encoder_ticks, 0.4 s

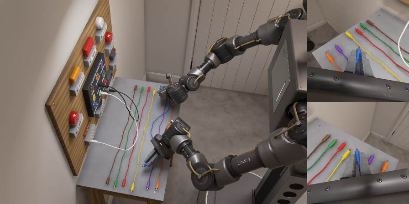R joints 41 21 -77 79 3 -99 -79, 579 -261 916, 43 -64 -63, -73 -66 17, 11. L joints 40 12 -65 77 -53 -102 -38, 565 187 925, 53 56 -63, 63 -76 -15, 11. Torso joints 928. Base. Camera 423 861 2198, 11 -62 -78, -98 -20 1
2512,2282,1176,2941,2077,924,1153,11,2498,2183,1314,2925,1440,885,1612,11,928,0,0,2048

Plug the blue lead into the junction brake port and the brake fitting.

2512,2291,1170,2965,2080,910,1160,0,2484,2187,1328,2949,1437,865,1608,0,928,35,0,2048
